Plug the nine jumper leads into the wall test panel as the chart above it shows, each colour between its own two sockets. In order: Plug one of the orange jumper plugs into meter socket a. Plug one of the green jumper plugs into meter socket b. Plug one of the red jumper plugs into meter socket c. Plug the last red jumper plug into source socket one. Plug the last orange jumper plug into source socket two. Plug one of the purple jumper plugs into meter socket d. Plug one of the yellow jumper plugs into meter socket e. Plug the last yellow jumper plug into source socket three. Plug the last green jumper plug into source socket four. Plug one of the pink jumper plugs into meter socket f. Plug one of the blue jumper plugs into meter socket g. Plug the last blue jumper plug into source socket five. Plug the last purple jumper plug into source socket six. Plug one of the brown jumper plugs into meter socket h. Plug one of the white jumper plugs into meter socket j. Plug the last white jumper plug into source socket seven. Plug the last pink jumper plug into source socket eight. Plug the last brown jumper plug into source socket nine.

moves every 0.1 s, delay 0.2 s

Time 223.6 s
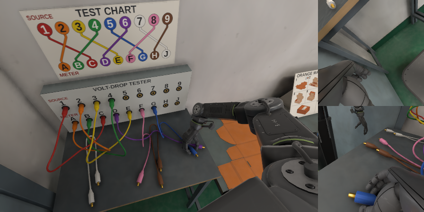C547 R540675337528588461408514464028t513518605i520560605m505558604r492534555l482532550e575586318 L440696220509594467537466414080t513510603i518411604m503410605r489410602l476412586e467606157 E474547

R500501501t500506500i500489500m500496501
Rt500505500i500495500m500496501
Ri500495500m500501500
Rt500506498i499499499m499498499
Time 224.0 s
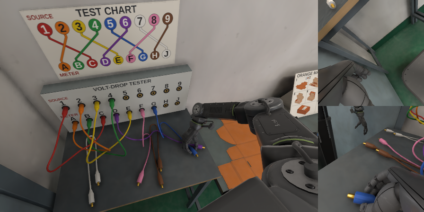C547 R540674337528588461408514464018t513523605i520552605m506555605r492534555l482532550e576586317 L440696220509594467537466414080t513510603i518411604m503410605r489410602l476412586e467606157 E474547

Rt501511496i499496498m499495498r500500498l500500498
R500499499t501515495i498494498m499493498l501500498
R500497499t501513496r500500497
R500492499i499493498m499493498l501500498
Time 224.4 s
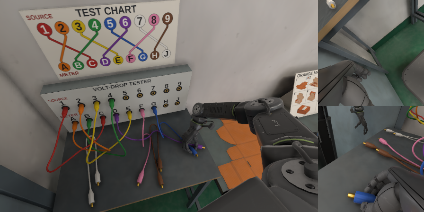C547 R540675337528588461408514464015t513526604i520552605m506555604r492534554l482532549e575586317 L440696220509594467537466414080t513510603i518411604m503410605r489410602l476412586e467606157 E474547

R500486499t501510497i499494498m500494498r500500498
R500479499t500508498i500495498m500495498r500500498l500500498
R500475499r500500498l500500498
R500479499i499496499r500500498
